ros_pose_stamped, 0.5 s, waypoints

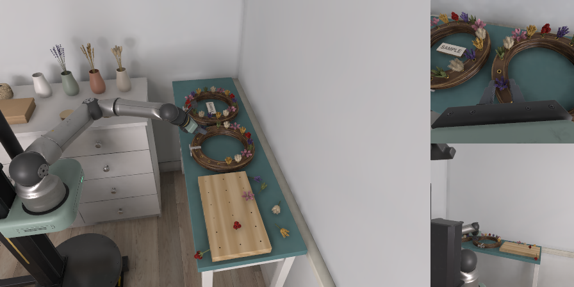R 684 267 55, 65 27 -71, 38 -92 0, 31. Base. Camera 541 -793 928, 14 73 -67, 98 -17 2
pose: {position: {x: 0.6835, y: 0.2672, z: 0.0548}, orientation: {x: -0.907, y: -0.180, z: -0.374, w: 0.074}}
gripper: {position: 0.0307}
base: {forward: 0.0000, left: 0.0000, turn_left: 0.000}

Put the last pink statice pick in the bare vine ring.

pose: {position: {x: 0.6827, y: 0.2623, z: 0.0898}, orientation: {x: -0.907, y: -0.178, z: -0.375, w: 0.073}}
